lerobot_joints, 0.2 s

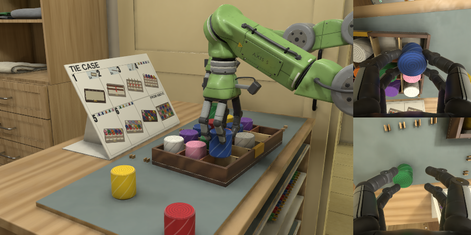R joints 8 28 38 37 133 130 40, 628 -277 115, -1 1 -100, 10 99 1, 49, tips 18 -32 147, 18 32 146, -18 32 146, -18 -32 146. L joints -6 -32 73 76 112 158 22, 419 162 123, 0 0 -100, 10 100 0, 34, tips 20 24 146, 18 -26 146, -18 -24 146, -18 25 146. Torso joints 811. Base. Camera 110 889 386, 49 -83 -27, -86 -51 0
{"right_j1.pos": 8.4, "right_j2.pos": 28.3, "right_j3.pos": 37.6, "right_j4.pos": 37.2, "right_j5.pos": 133.1, "right_j6.pos": 130.3, "right_j7.pos": 40.3, "right_grip.pos": 39, "right_thumb_x.pos": 18.5, "right_thumb_y.pos": -32.5, "right_thumb_z.pos": 146.8, "right_index_x.pos": 18.4, "right_index_y.pos": 32.3, "right_index_z.pos": 146.3, "right_middle_x.pos": -18.4, "right_middle_y.pos": 32.3, "right_middle_z.pos": 146.5, "right_ring_x.pos": -18.4, "right_ring_y.pos": -32.3, "right_ring_z.pos": 146.5, "left_j1.pos": -6.0, "left_j2.pos": -32.0, "left_j3.pos": 72.6, "left_j4.pos": 76.0, "left_j5.pos": 111.5, "left_j6.pos": 157.5, "left_j7.pos": 22.1, "left_grip.pos": 27, "left_thumb_x.pos": 19.7, "left_thumb_y.pos": 24.5, "left_thumb_z.pos": 145.6, "left_index_x.pos": 18.4, "left_index_y.pos": -25.7, "left_index_z.pos": 145.9, "left_middle_x.pos": -18.4, "left_middle_y.pos": -24.3, "left_middle_z.pos": 146.0, "left_ring_x.pos": -18.4, "left_ring_y.pos": 24.8, "left_ring_z.pos": 145.5, "t1.pos": 811.5, "forward.pos": 0.0, "left.pos": 0.0, "turn_left.pos": 0.0}

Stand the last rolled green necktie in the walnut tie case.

{"right_j1.pos": 10.4, "right_j2.pos": 35.5, "right_j3.pos": 30.0, "right_j4.pos": 34.4, "right_j5.pos": 137.0, "right_j6.pos": 123.7, "right_j7.pos": 42.4, "right_grip.pos": 39, "right_thumb_x.pos": 18.5, "right_thumb_y.pos": -32.5, "right_thumb_z.pos": 146.9, "right_index_x.pos": 18.4, "right_index_y.pos": 31.9, "right_index_z.pos": 146.3, "right_middle_x.pos": -18.4, "right_middle_y.pos": 32.6, "right_middle_z.pos": 146.5, "right_ring_x.pos": -18.4, "right_ring_y.pos": -31.6, "right_ring_z.pos": 146.5, "left_j1.pos": -5.9, "left_j2.pos": -32.2, "left_j3.pos": 72.8, "left_j4.pos": 76.0, "left_j5.pos": 111.6, "left_j6.pos": 157.6, "left_j7.pos": 21.9, "left_grip.pos": 16, "left_thumb_x.pos": 18.8, "left_thumb_y.pos": -4.4, "left_thumb_z.pos": 132.8, "left_index_x.pos": 18.4, "left_index_y.pos": 14.3, "left_index_z.pos": 125.9, "left_middle_x.pos": -18.4, "left_middle_y.pos": 15.8, "left_middle_z.pos": 125.0, "left_ring_x.pos": -18.4, "left_ring_y.pos": -14.8, "left_ring_z.pos": 125.5, "t1.pos": 811.5, "forward.pos": 0.0, "left.pos": 0.0, "turn_left.pos": 0.0}
